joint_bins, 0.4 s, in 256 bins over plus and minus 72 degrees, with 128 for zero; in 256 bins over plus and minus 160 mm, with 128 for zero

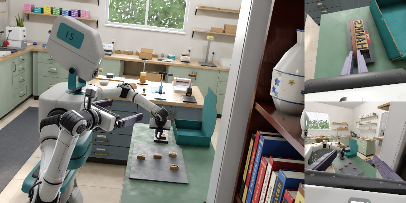R joints 21 59 48 112 -48 88 -8, 330 -317 1330, 47 88 -7, 87 -48 -13, 128. L joints 85 58 -101 92 -124 99 128, 475 511 900, -2 63 -78, 100 3 0, 13. Torso joints 372. Base. Camera 449 -1414 1704, -2 96 -29, 99 5 10

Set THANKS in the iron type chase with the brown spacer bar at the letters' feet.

128 128 128 128 128 128 128 255 127 129 128 127 129 126 127 14 128 128 128 128
